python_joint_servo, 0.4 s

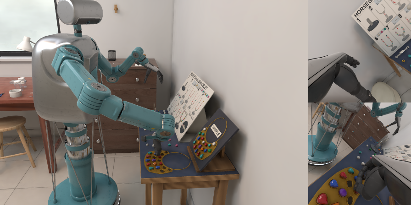R joints 70 61 -88 71 125 -66 -100, 449 -365 6, 0 1 -100, -6 100 1, 0, tips 17 40 105, 19 52 107, 6 43 74. L joints 30 34 -10 126 30 -101 27, 478 280 158, 0 0 -100, -100 0 0, 96, tips 15 12 123, 21 -106 124, 4 -106 125. Torso joints 301. Base. Camera 360 -1212 581, 8 93 -36, 100 -8 2
right.servo_j([1.215, 1.064, -1.529, 1.236, 2.189, -1.147, -1.750])
right.gripper.move(0.000)
right.move_thumb(0.017, 0.040, 0.105)
right.move_index(0.019, 0.052, 0.107)
right.move_middle(0.006, 0.043, 0.074)
left.servo_j([0.518, 0.598, -0.168, 2.197, 0.526, -1.760, 0.467])
left.gripper.move(0.096)
left.move_thumb(0.015, 0.012, 0.123)
left.move_index(0.021, -0.106, 0.124)
left.move_middle(0.004, -0.106, 0.125)
torso.move(0.301)
base.move(0.000, 0.000, 0.000)

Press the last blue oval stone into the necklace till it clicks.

right.servo_j([1.223, 1.063, -1.541, 1.239, 2.187, -1.147, -1.748])
right.gripper.move(0.004)
right.move_thumb(0.018, 0.030, 0.107)
right.move_index(0.017, 0.064, 0.108)
right.move_middle(0.006, 0.044, 0.074)
left.servo_j([0.522, 0.597, -0.170, 2.197, 0.526, -1.763, 0.467])
